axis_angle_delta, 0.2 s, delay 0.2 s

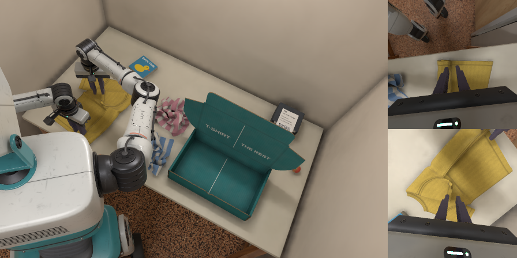R 576 -161 52, 0 0 -100, 16 99 0, 22. L 398 -68 48, 0 0 -100, 64 76 0, 22. Base. Camera -240 -263 1179, 43 -20 -88, -24 -97 11

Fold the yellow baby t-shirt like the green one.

right position: 0.0 0.2 0.0; rotation: 0.00 0.00 1.00 0.5
left position: 0.0 0.1 -0.1; rotation: -0.57 0.77 0.29 0.1
base: 1.1 0.1 8.2
